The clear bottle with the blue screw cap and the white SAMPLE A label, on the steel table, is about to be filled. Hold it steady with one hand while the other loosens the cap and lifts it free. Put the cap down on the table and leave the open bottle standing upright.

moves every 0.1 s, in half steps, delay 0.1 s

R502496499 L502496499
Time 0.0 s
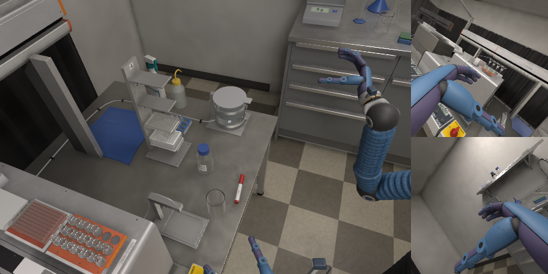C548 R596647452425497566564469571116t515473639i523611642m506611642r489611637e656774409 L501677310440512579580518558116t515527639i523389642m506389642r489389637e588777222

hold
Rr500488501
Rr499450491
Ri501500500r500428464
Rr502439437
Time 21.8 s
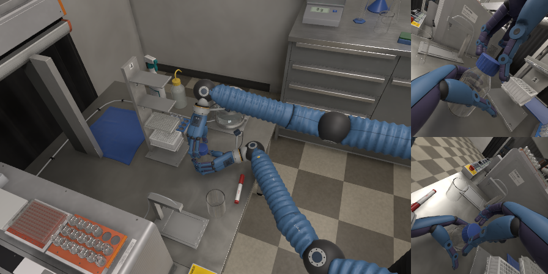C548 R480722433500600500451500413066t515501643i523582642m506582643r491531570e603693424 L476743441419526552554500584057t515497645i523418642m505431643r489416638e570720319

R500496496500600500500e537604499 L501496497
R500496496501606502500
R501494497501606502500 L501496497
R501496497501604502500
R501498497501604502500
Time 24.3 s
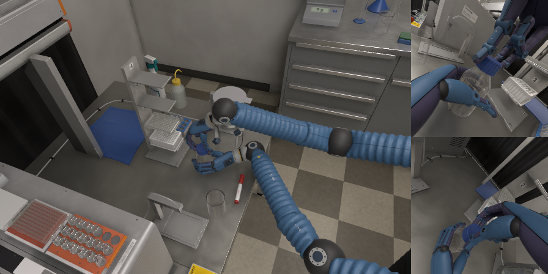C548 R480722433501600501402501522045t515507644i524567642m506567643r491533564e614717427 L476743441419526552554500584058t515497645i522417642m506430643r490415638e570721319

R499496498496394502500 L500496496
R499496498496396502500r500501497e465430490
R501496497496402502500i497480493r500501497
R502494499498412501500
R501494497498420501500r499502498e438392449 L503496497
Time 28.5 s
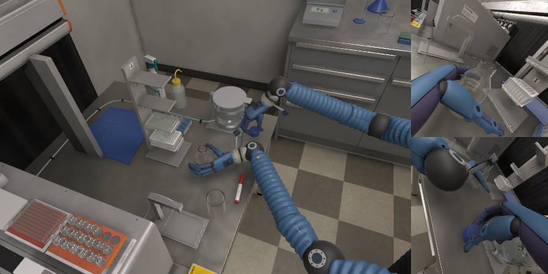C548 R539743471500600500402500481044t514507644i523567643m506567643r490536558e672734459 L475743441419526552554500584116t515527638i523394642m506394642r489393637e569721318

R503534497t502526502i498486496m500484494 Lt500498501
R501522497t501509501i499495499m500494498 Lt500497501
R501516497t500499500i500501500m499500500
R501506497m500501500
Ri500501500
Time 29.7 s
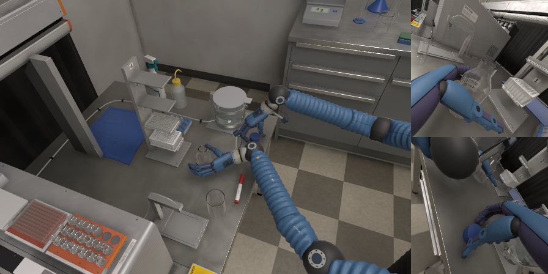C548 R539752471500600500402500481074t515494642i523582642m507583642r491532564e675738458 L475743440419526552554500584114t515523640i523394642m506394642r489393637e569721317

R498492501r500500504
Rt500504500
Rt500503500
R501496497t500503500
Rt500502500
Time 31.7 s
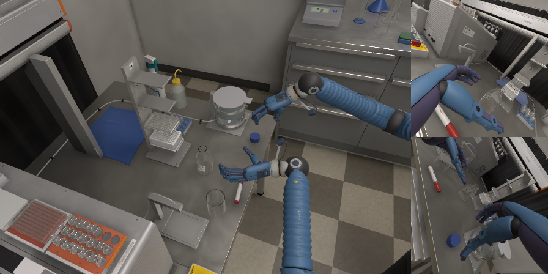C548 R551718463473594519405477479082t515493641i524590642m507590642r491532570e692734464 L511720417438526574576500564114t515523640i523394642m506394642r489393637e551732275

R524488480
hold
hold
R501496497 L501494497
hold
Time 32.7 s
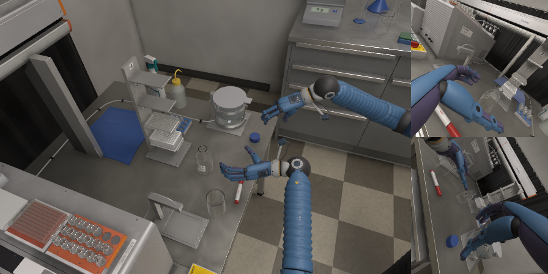C548 R558715459465591524407471476082t515493641i524590642m507590642r491532570e701735464 L512719417439526575577500563114t515523640i523394642m506394642r489393637e550732274

hold
hold
hold
hold
hold
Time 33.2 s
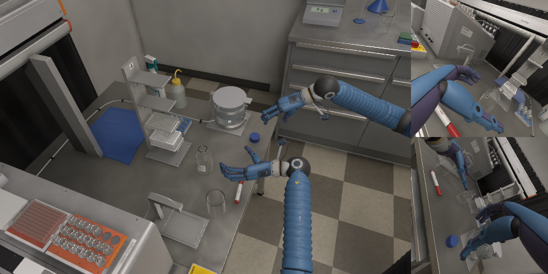C548 R557715459465591524407471476082t515493641i524590642m507590642r491532570e701735464 L512719417439526575577500563114t515523640i523394642m506394642r489393637e550732274

hold
hold
hold
hold
hold
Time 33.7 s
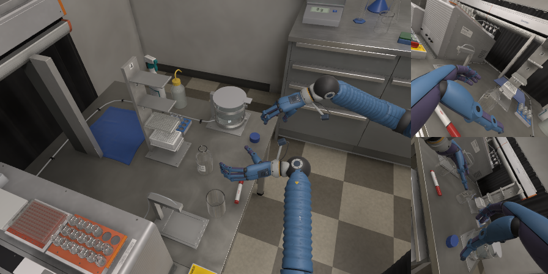C548 R557715459465591524407471476082t515493641i524590642m507590642r491532570e701735464 L512719417439526575577500563114t515523640i523394642m506394642r489393637e550732274

done
